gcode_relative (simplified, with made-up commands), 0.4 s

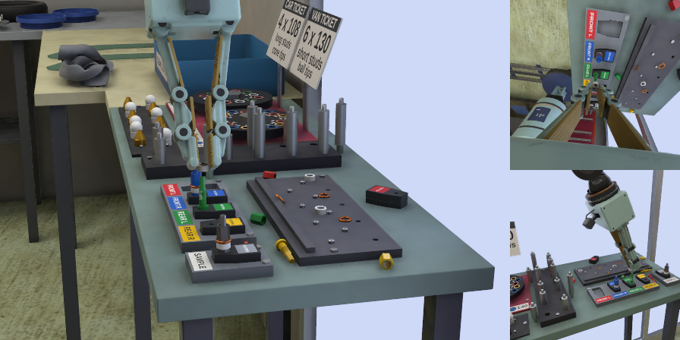R 650 -391 906, -42 0 -91, 0 -100 0, 15. Camera -410 -229 1208, 93 -20 -29, -21 -98 0

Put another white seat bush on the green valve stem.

G91 G1 X-2.5 Y0.0 Z-1.3 A0.0 B0.0 C0.0 S11.8
